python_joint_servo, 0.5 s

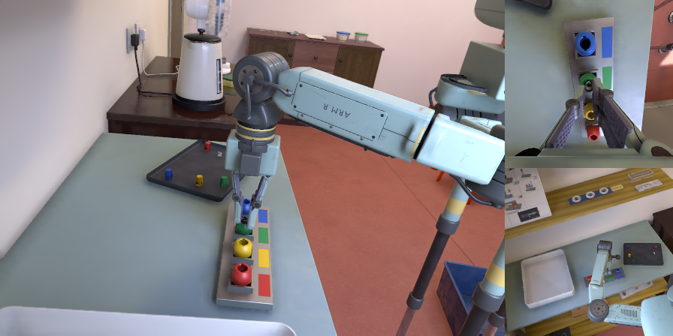R joints -86 99 81 105 78 97 67, 633 255 64, 0 0 -100, -100 -4 0, 11. Torso joints 560. Camera 579 837 440, 8 -90 -44, -98 -14 11
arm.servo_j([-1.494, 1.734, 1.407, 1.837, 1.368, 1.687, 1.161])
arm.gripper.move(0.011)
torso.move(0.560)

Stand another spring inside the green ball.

arm.servo_j([-1.494, 1.742, 1.398, 1.832, 1.359, 1.694, 1.162])
arm.gripper.move(0.026)
